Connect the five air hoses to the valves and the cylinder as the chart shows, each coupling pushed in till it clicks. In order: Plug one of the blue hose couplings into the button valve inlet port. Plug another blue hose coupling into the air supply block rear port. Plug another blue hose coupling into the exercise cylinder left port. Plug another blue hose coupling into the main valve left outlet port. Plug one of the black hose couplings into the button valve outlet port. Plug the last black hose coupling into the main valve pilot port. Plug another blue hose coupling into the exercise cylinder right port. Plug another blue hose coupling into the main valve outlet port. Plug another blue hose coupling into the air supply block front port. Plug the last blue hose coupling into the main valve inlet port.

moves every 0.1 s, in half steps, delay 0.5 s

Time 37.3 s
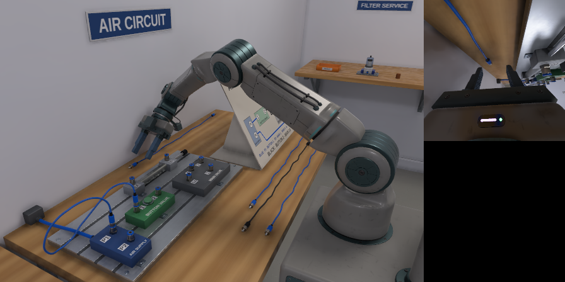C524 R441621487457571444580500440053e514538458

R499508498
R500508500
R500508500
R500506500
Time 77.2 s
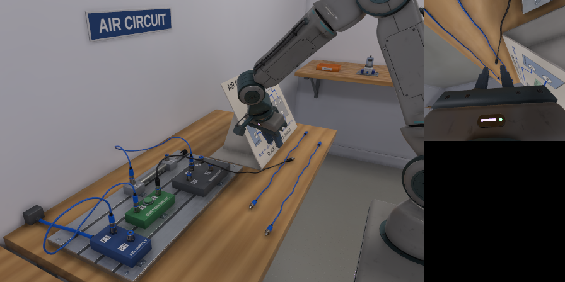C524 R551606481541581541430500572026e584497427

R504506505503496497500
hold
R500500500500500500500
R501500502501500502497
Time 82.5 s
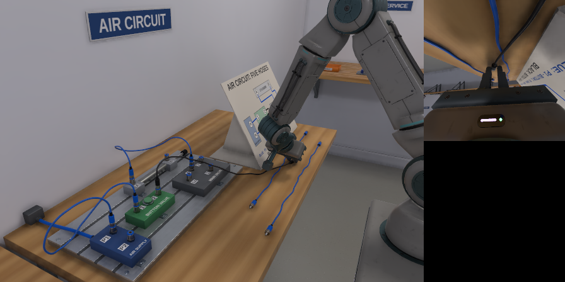C524 R569625495543570557421499561013e577506438

R500508500498500501494
R500508500498500501494
R500508500498500501494
hold
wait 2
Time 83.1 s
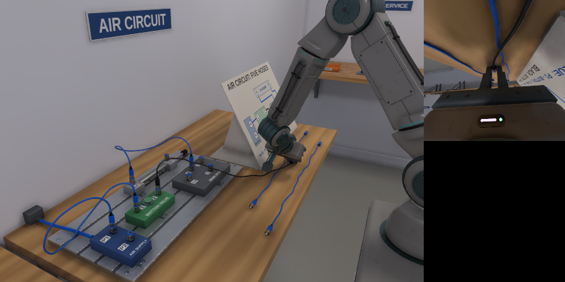C524 R569626495544569557421499561011e576506439

hold
R496496498497500503500
R491480492495502504500
R484462487494506505500
R477450482491512508500
R468444480486516512500
R462438477483520517500
R455436475481524518500
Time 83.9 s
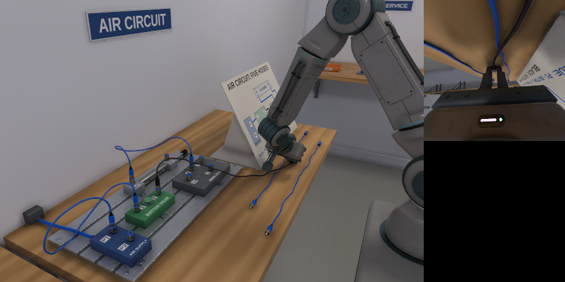C524 R568625495543571556421499562011e578505437

R454438473481526521500
R451440473480526522500
R454440473481526524500
R451442473482526525500
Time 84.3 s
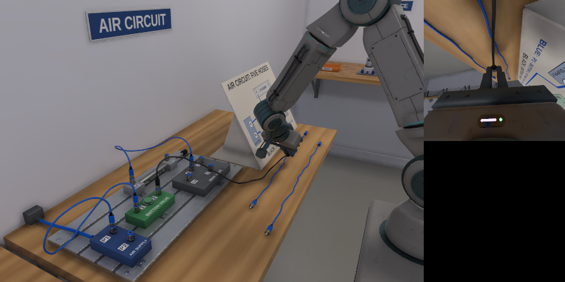C524 R563615491543578546427499569011e584499432

R450446472485526526500
R449452470486526527500
R449460470486526527500
R447468468488526526500
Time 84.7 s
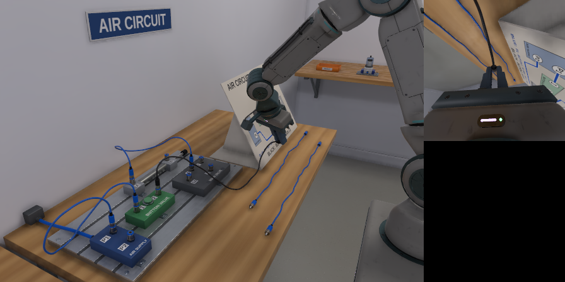C524 R553602485536589527441499581011e590495428

R446476470489526527500
R443484470490526529500
R443490470492526531500
R442496468493526529500
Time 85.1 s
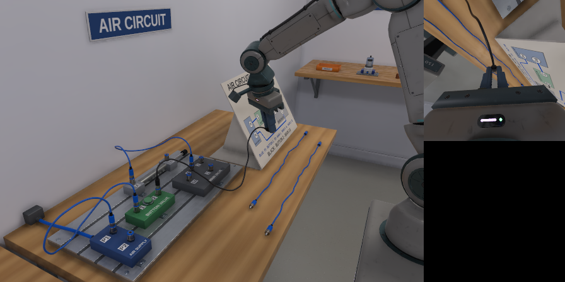C524 R542591479522597512458499591011e593493425

R443498467496524529500
R442500468497524531500
R442502468497526531500
R442504468499526530500
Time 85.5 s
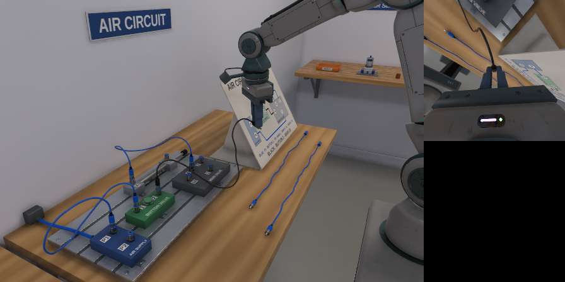C524 R530586473504600502477499597011e594492423

R442506468500526531500
R442506468503526531500
R443510470505526530500
R443516470504524530500
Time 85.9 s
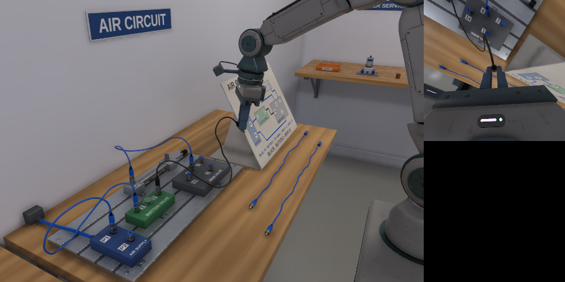C524 R518586466483598500495499600011e595491420

R443520472506524529500
R447526474508524528500
R450530474508524528500
R459530477508520525500
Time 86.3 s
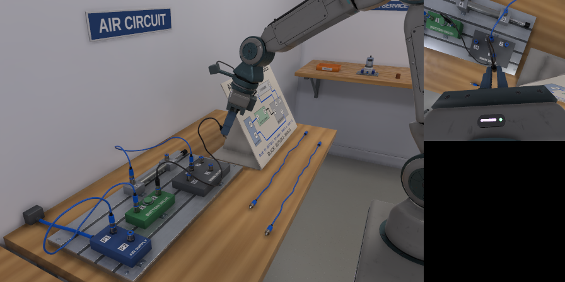C524 R506587459463593506515499599011e595490416

R468526480505516519500
R473522483506514516500
R474522488506514513500
R477520488506512513500
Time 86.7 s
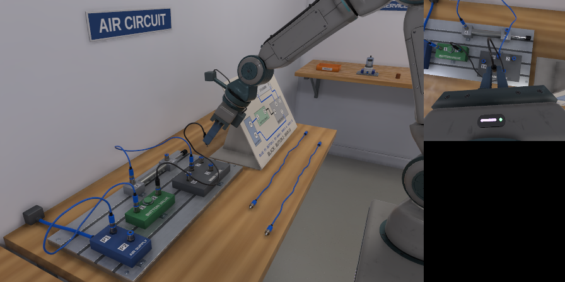C524 R496591454449584517531499595011e592491414

R485512494505508509500
hold
hold
hold
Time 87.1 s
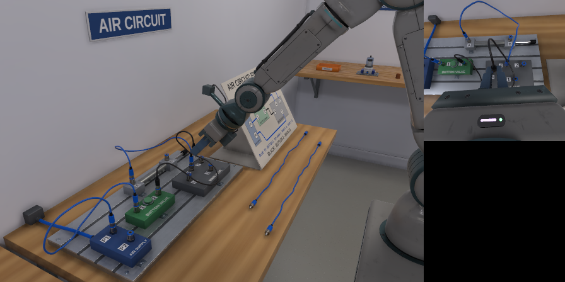C524 R488597450440575528543500590011e582492407

R502514499
R500528497e477510498
R499536498
R499532498
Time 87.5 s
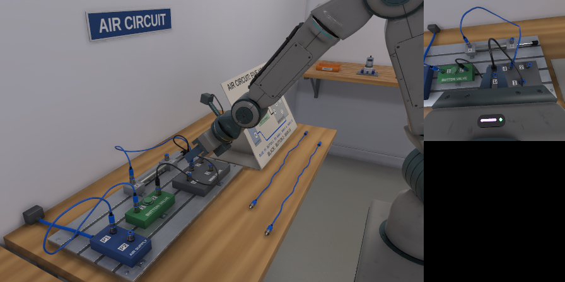C524 R485600449437570534548500588011e576494400

R501526502
R501522502
R500520500
R500520500
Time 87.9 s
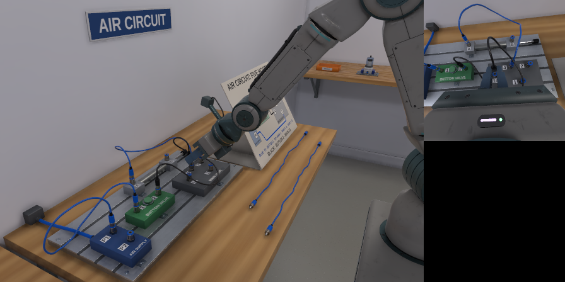C524 R485603448437570534548500588011e572496400

R500524500
R500528500
hold
hold
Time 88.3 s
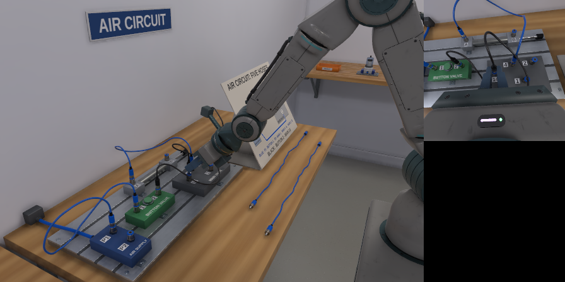C524 R485608449437570535548500588011e569497401

R500512500
R500508500
hold
R500506500
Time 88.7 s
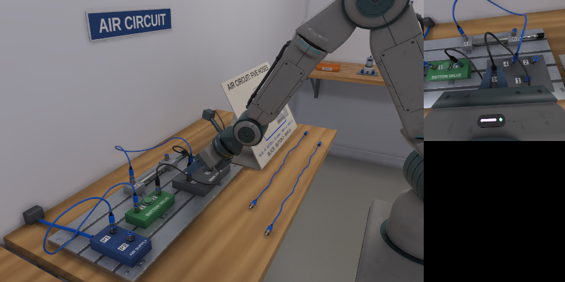C524 R485610449436568535548500588011e567498401

hold
hold
R500500500500500500500
hold
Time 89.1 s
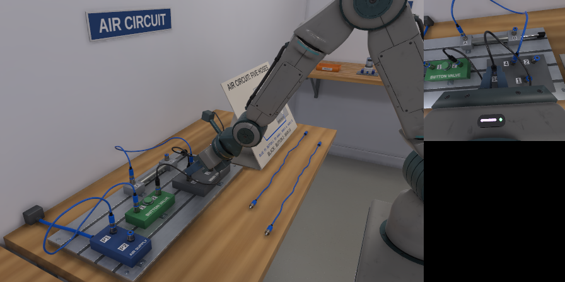C524 R485610449437569535548500588011e567498401

hold
hold
R500500500500500500515
hold
hold
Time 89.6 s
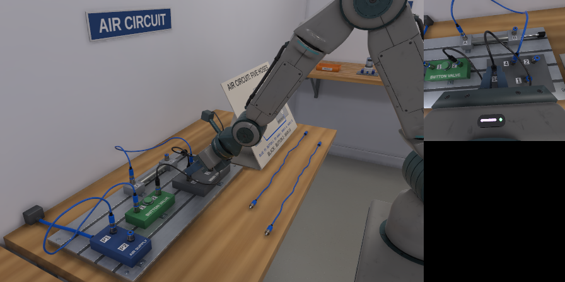C524 R485610449437569535548500588011e568498401

hold
R503498497
R513494494499500498500
R524486488497502497500
R528476484496506495500
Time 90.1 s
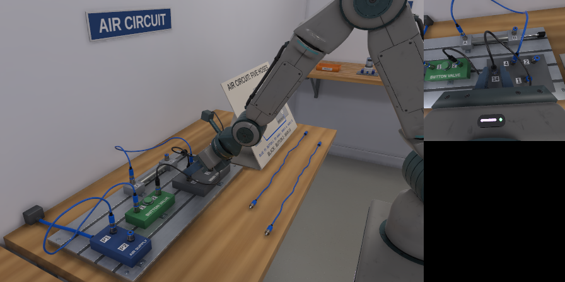C524 R485610449437569535548500588026e568498401

R531468481495510491500
R534464482491514486500
R536462483489518483500
R533460483486522480500
R531460481484524477500e522496439
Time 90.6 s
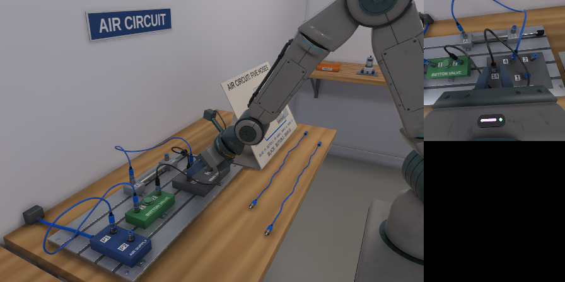C524 R488608447438571534549500587026e572496399

R531460481482526479500e521496459
R534462487482528479500e518496475
R533466483479528478500
R533472483478528480500
